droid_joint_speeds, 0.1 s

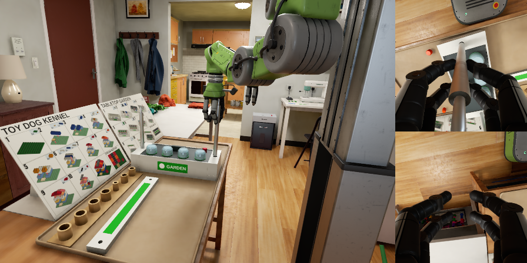R joints 81 12 61 27 137 124 -26, 164 -708 239, 0 0 -100, 13 99 0, 26, tips 18 -21 146, 18 21 146, -18 21 147, -18 -21 146. L joints -62 -3 68 39 47 -130 4, 300 -213 233, 0 0 -100, 26 96 0, 9, tips 19 12 146, 18 -13 146, -18 -5 145, -18 4 145. Torso joints 830. Base. Camera 146 677 453, 23 -93 -29, -97 -25 3

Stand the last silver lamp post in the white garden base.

[0.00, 0.01, -0.01, 0.00, 0.00, 0.00, 0.00, 0.79, 0.000, 0.000, 0.000, 0.000, 0.000, 0.000, 0.000, 0.000, 0.000, 0.000, 0.000, 0.000, 0.00, 0.02, -0.13, 0.02, -0.09, 0.14, -0.09, 1.00, 0.000, 0.000, 0.000, 0.000, 0.000, 0.000, 0.000, 0.000, 0.000, 0.000, 0.000, 0.000, 0.000, 0.000, 0.000, 0.00]
